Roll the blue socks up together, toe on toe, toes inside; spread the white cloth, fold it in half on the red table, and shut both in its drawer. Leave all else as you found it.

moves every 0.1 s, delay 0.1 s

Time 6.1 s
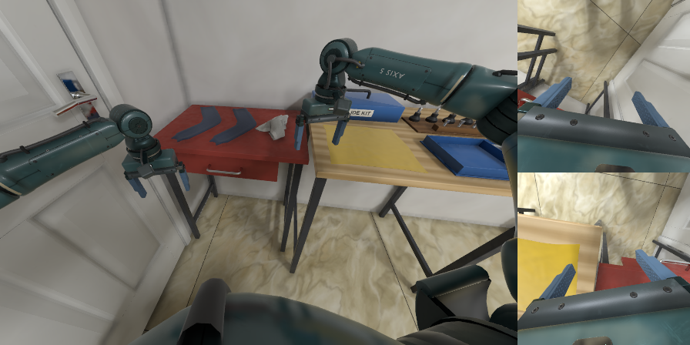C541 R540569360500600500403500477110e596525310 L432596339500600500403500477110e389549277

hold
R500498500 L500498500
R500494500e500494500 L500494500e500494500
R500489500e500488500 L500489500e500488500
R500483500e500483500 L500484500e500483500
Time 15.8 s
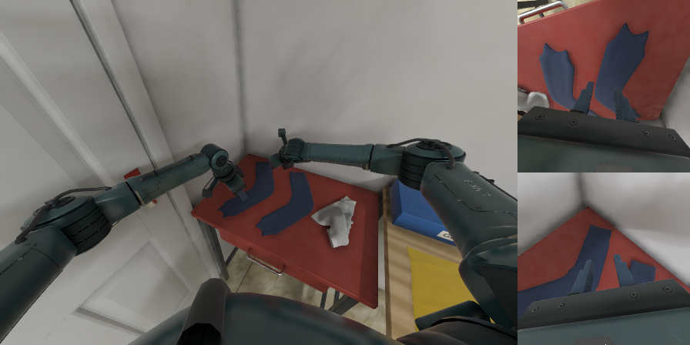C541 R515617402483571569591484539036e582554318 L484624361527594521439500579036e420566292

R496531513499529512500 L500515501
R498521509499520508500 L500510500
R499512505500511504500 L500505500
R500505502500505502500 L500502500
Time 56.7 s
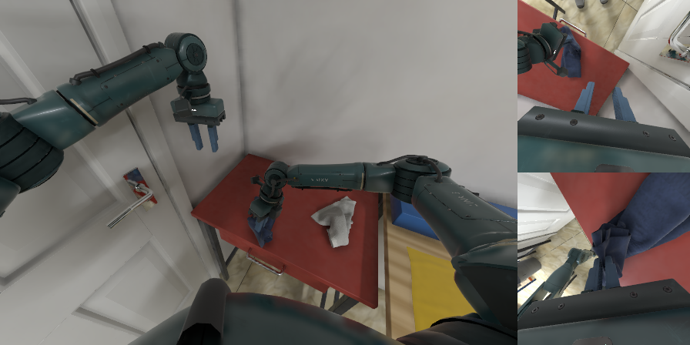C541 R498632332473594480560533573007e582563316 L465567352500600500402500521034e419532295

R509508524486479515500
R507509520487482512500
R506510516489487509500
R506510513490491506500
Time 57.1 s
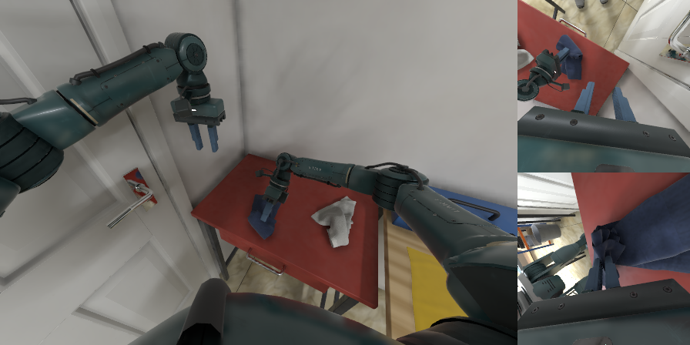C541 R503636343464578449525561575007e568571317 L465567352500600500402500521034e419531295

R504508509492494504500
R502505505495497502500
R502503503
R501502502500499500500
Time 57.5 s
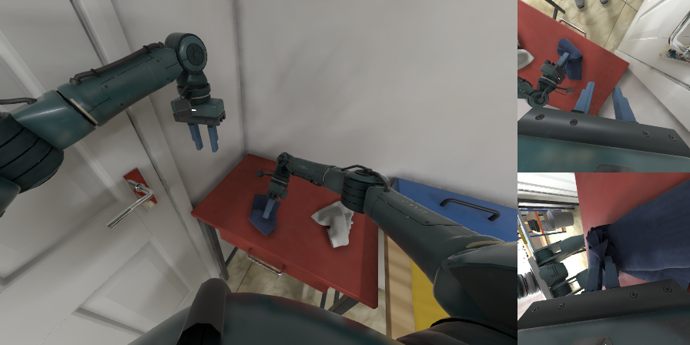C541 R504638346464570439516570570007e557572318 L465567352500600500402500521034e419531295

R501501501
hold
hold
hold
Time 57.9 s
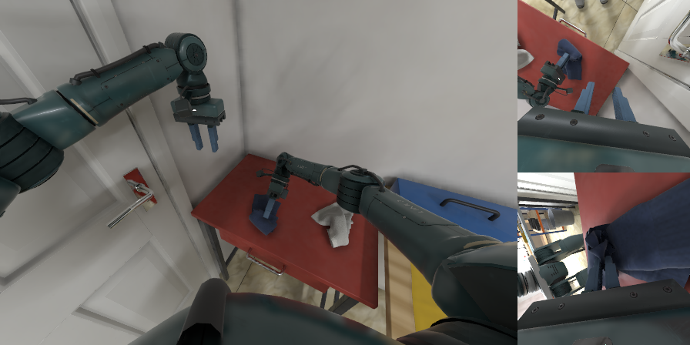C541 R504638347464570438515570570007e555572318 L465567352500600500402500521034e419532295

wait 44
R502501503500502500500
R504501505500504499500
R503501504
R501500502500501500523
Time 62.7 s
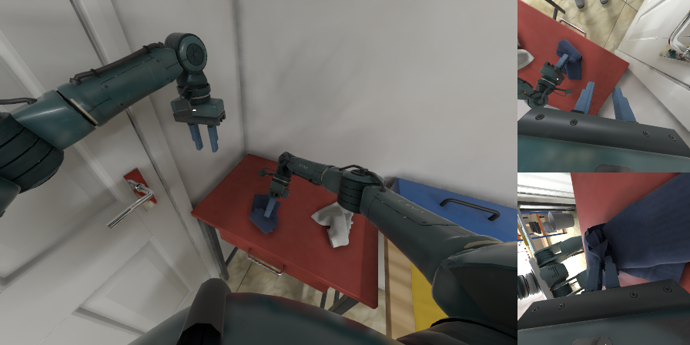C541 R505639348463570439518570569007e556572318 L465567352500600500402500521034e419532295

hold
hold
hold
R500499501
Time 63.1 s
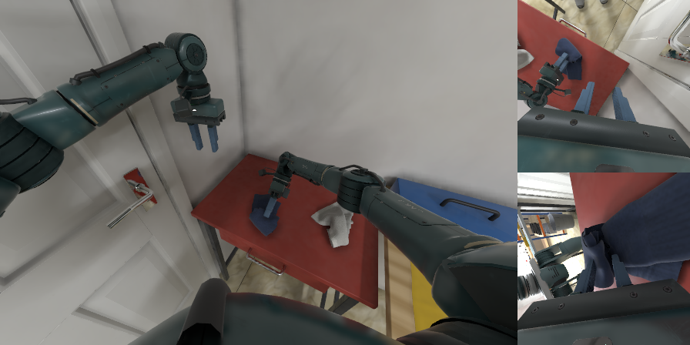C541 R505639348462570440519570569030e556572318 L465567352500600500402500521034e419532295

R502493507501500499500
R503486514503500499514
R504482516505500499500
R503481514507500498500
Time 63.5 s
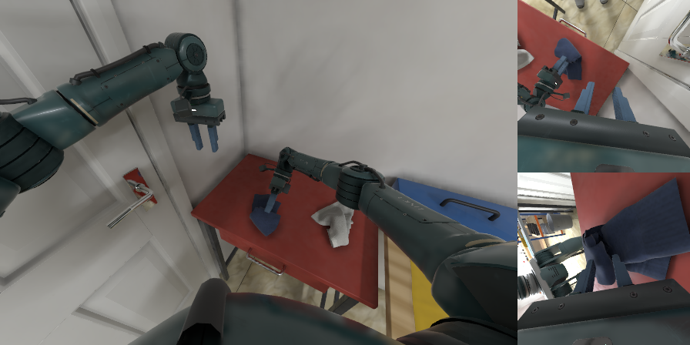C541 R506635352463572442519567571036e555570319 L465567352500600500402500521034e419532295

R503481509512500496500
R502482504515500496500
R501486501511500498500
R500492500506500499500
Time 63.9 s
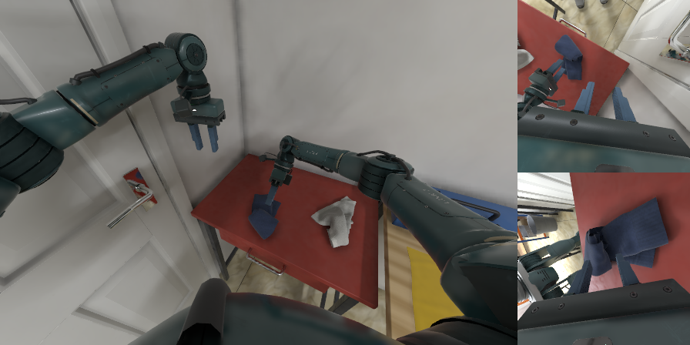C541 R507627355467583455522553582044e566564320 L465567352500600500402500521034e419532295

R499497500
hold
R500500500500500500500
hold
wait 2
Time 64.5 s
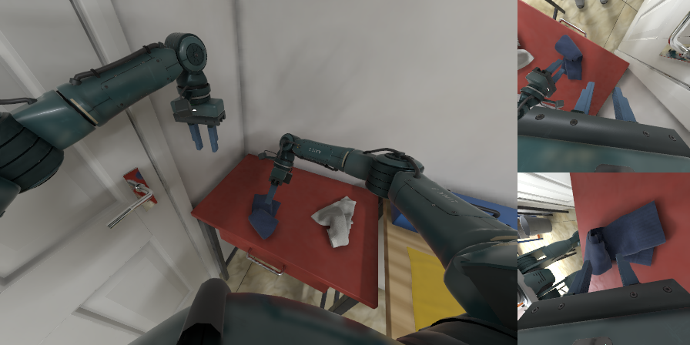C541 R507625355467585458523550584044e570562320 L465567352500600500402500521034e419532295

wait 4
R499500498501501498503
R495501493508507491500
R492503487515514483500
R489503482519518479500
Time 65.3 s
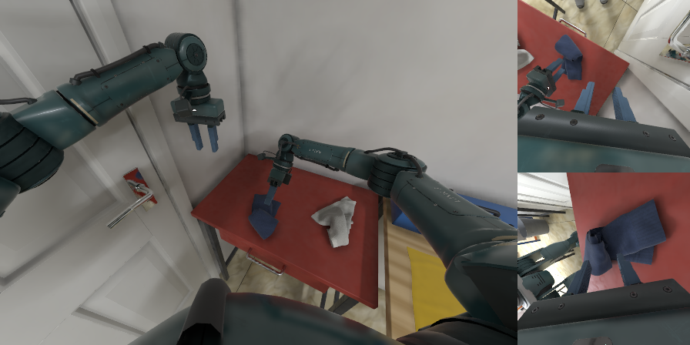C541 R506626354471588463529545585047e572561319 L465567352500600500402500521034e419531295

R488501481521519478500
R488500480521519478500
R489500480521520477500
R490501482520519478500
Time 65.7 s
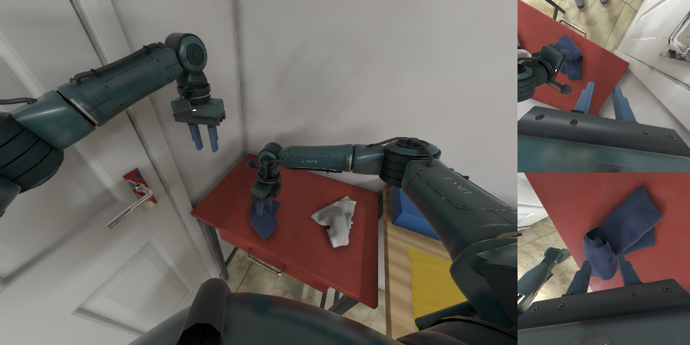C541 R502627346496600497559505580047e573554321 L465567352500600500402500521034e419532295

R491502483519517480500
R495510488516512484500
R498519494511507488500e468508499
R500526498507504491500e474512497
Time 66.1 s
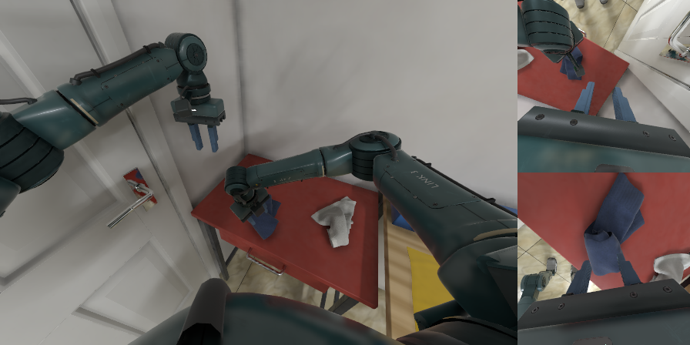C541 R498628339526594522572466560047e556553324 L465567352500600500402500521034e419532295

R501529499505501493500
R501524500503500496500
R501516500
R500508500501500500497
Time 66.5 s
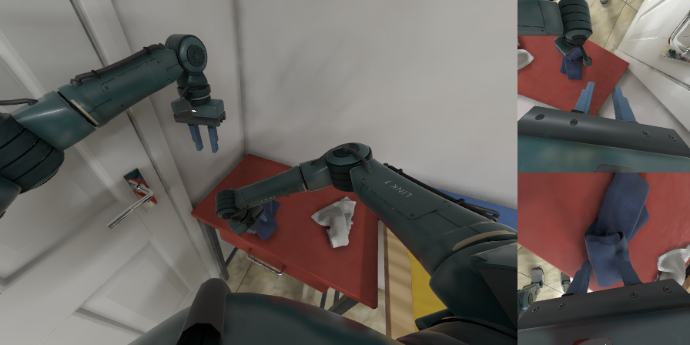C541 R498640338537588528570453555047e547559322 L465568352500600500402500521034e419532295

hold
R500502500500500500460
R500502501499500500490
R500501500500500500490
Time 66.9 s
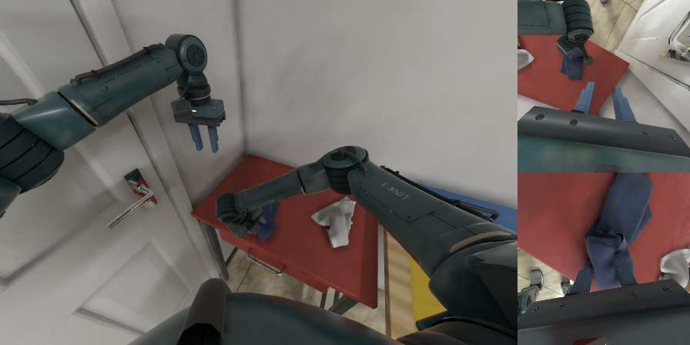C541 R498642338537588529569453554035e546560322 L465568352500600500402500521034e419532295

R500500500500500500490
R500500500500500500490
R500500500500500500490
R500500500500500500490
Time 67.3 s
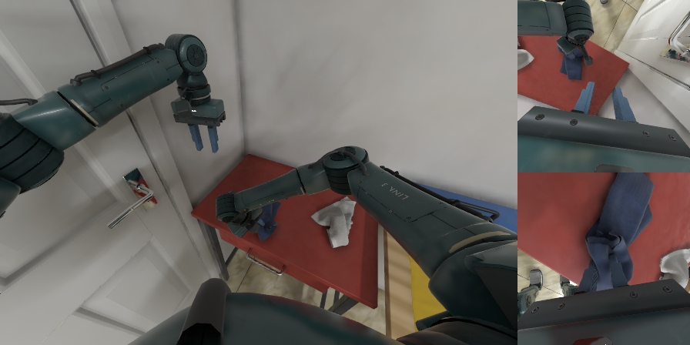C541 R498642339538588529569453554022e546560322 L465568352500600500402500521034e419532295

R500501500500500500492
R500501500499500500492
R500502500499500501494
R500502500500500501494
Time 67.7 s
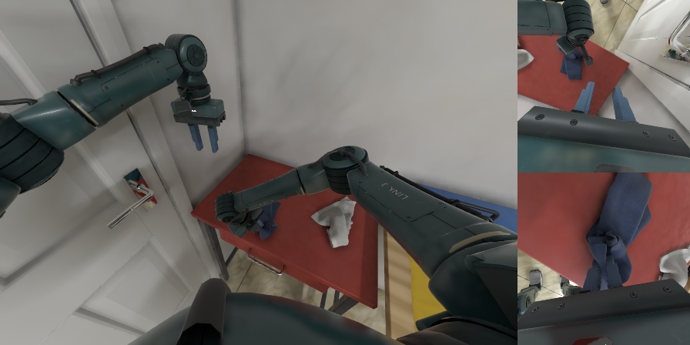C541 R499642339538588529569452554011e546560322 L465568352500600500402500521034e419532295

R500502499500500500494
hold
hold
R496495484493498510500
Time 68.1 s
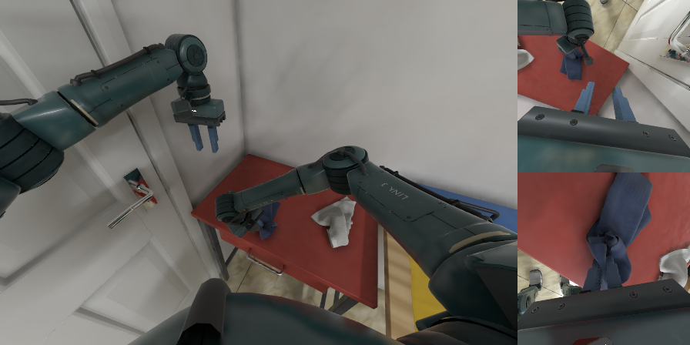C541 R499642339538588529569452554011e546560322 L465568352500600500402500521034e419532295

R492487469486495519500
R492483465483494522500
R493484471483493522500
R497486489482490523500
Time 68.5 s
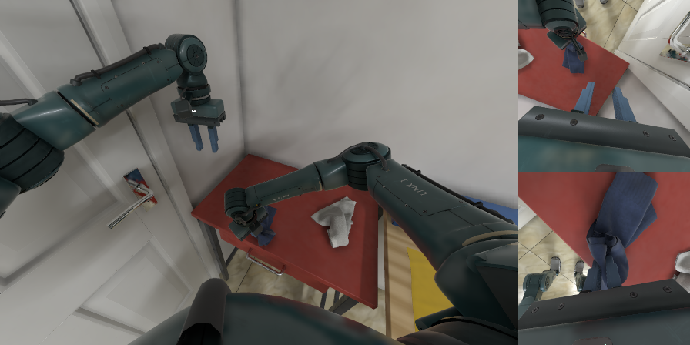C541 R496637329517597517573476564010e558558323 L465568352500600500402500521034e419532295

R502488508481486523500
R505489520481484523500
R506490525482484523500
R507497526484484520500
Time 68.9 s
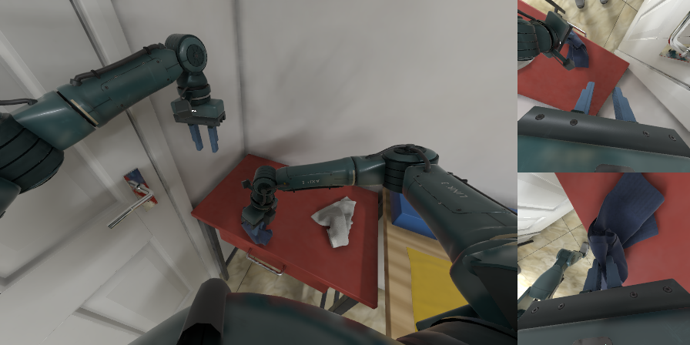C541 R496631330484598489561519577010e577558319 L465568352500600500402500521034e419532295

R507505528486483517500
R506511528488483514500
R506513527489485512500
R506514522488488509500
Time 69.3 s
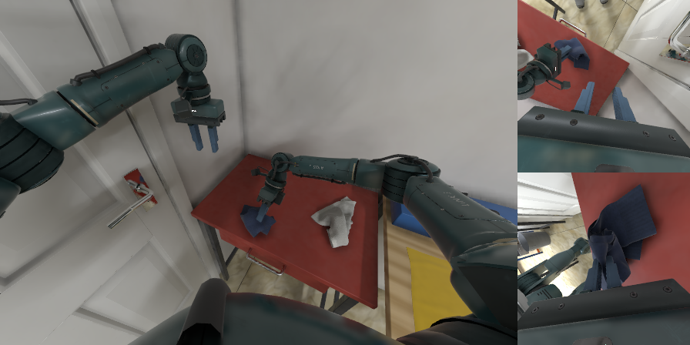C541 R499632341465586463534549581010e576565317 L465568352500600500402500521034e419532295

R504514515489492507500
R502510509492496504500
R502506505496498502500
R502503503
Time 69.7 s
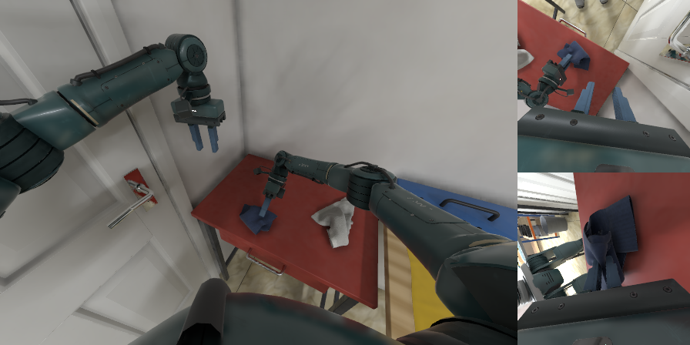C541 R501638348462575445518564575010e559570318 L465568352500600500402500521034e419532295

hold
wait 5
R500500500
hold
R498499501
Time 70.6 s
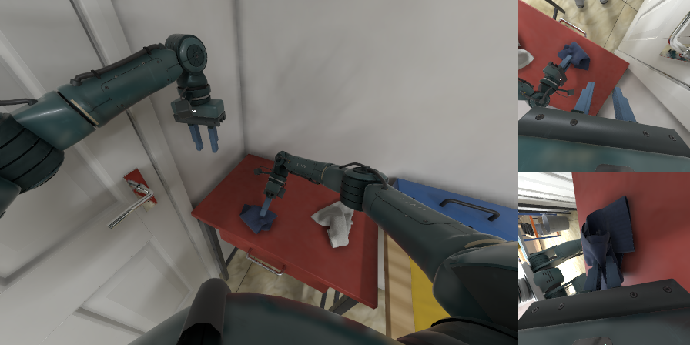C541 R501638349462574444517565574010e557571318 L465568352500600500402500521034e419532295

R494495504502502499500
R490496506504503499500
R490502507
R492505505501501500500
